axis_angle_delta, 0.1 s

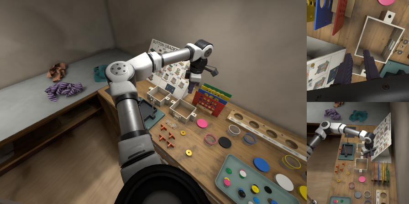R 778 -106 155, -1 0 -100, -100 5 1, 22. Base. Head 10 47. Camera 248 13 593, 67 11 -73, 17 -99 0

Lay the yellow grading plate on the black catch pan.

position: 0.5 -6.1 0.3; rotation: 0.02 -0.07 -1.00 8.6
head: 0.2 -0.1
